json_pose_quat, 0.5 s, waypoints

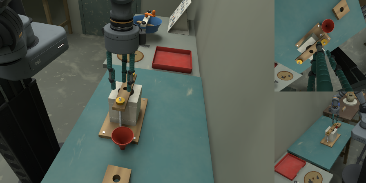R 434 31 232, 0 0 -100, 13 -99 0, 46. Base. Camera 612 -463 628, -19 75 -63, 96 28 5
{"arm": {"position": [0.434, 0.031, 0.232], "rotation": [0.001, -0.998, -0.065, -0.001], "gripper": 0.046}, "base": [0.000, 0.000, 0.000]}

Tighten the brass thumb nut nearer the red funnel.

{"arm": {"position": [0.436, 0.002, 0.202], "rotation": [-0.002, -0.931, -0.364, 0.001]}, "base": [0.000, -0.001, 0.000]}
